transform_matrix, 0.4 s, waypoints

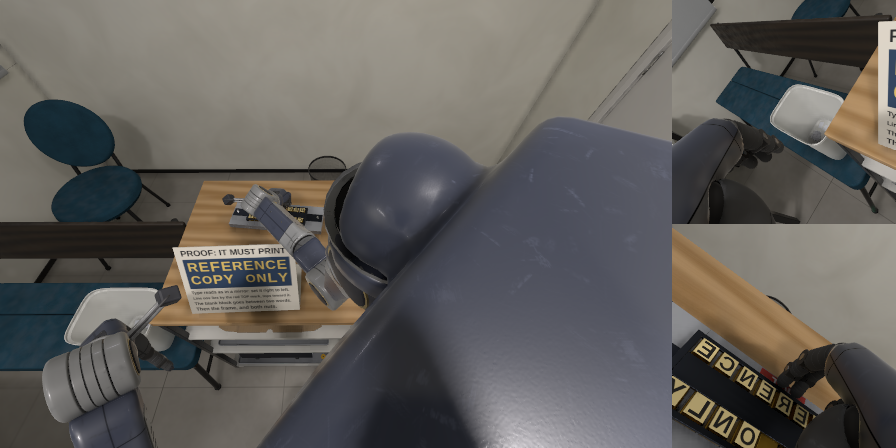R 515 -485 36, 0 -4 -100, 38 -92 4, 72, tips 15 4 124, 24 91 126, 6 90 125, -10 42 57, -22 42 52. L 429 4 230, 0 0 -100, -100 0 0, 96, tips 15 12 123, 21 -106 124, 4 -106 125, -13 -107 122, -28 -104 102. Base. Head -62 54. Camera 67 -66 771, 27 -52 -81, -88 -47 0
right matrix: 0.923 0.384 0.005 0.515 0.384 -0.922 -0.044 -0.485 -0.013 0.043 -0.999 0.036; gripper: 0.072; thumb: 0.015 0.004 0.124; index: 0.024 0.091 0.126; middle: 0.006 0.090 0.125; ring: -0.010 0.042 0.057; little: -0.022 0.042 0.052
left matrix: 0.000 -1.000 -0.002 0.429 -1.000 0.000 0.002 0.004 -0.002 0.002 -1.000 0.230; gripper: 0.096; thumb: 0.015 0.012 0.123; index: 0.021 -0.106 0.124; middle: 0.004 -0.106 0.125; ring: -0.013 -0.107 0.122; little: -0.028 -0.104 0.102
base: 0.000 0.000 0.000
head: -1.083 0.943

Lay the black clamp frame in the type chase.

right matrix: 0.925 0.379 0.002 0.515 0.378 -0.924 -0.048 -0.485 -0.017 0.045 -0.999 0.035; gripper: 0.082; thumb: 0.015 -0.002 0.124; index: 0.024 0.093 0.126; middle: 0.006 0.093 0.125; ring: -0.010 0.039 0.062; little: -0.022 0.040 0.056
left matrix: 0.000 -1.000 -0.001 0.429 -1.000 0.000 0.001 0.004 -0.001 0.001 -1.000 0.230
head: -1.081 0.942
